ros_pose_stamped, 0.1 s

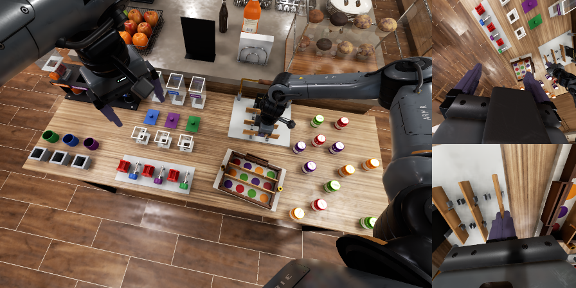R 403 -434 827, 0 0 -100, -68 73 0, 4. L 508 -50 1244, 0 0 -100, 0 -100 0, 94. Base. Camera 207 -36 1605, 32 -24 -91, -60 -80 0
right_pose: {position: {x: 0.4031, y: -0.4339, z: 0.8275}, orientation: {x: -0.367, y: 0.930, z: -0.001, w: 0.002}}
right_gripper: {position: 0.0040}
left_pose: {position: {x: 0.5079, y: -0.0496, z: 1.2439}, orientation: {x: 1.000, y: 0.000, z: 0.000, w: 0.000}}
left_gripper: {position: 0.0940}
base: {forward: 0.0000, left: 0.0000, turn_left: 0.000}

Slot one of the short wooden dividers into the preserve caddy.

right_pose: {position: {x: 0.3975, y: -0.4288, z: 0.8621}, orientation: {x: -0.412, y: 0.911, z: 0.001, w: 0.002}}
right_gripper: {position: 0.0003}
left_pose: {position: {x: 0.5081, y: -0.0494, z: 1.2437}, orientation: {x: 1.000, y: 0.000, z: 0.000, w: 0.000}}
base: {forward: 0.0000, left: 0.0001, turn_left: 0.000}
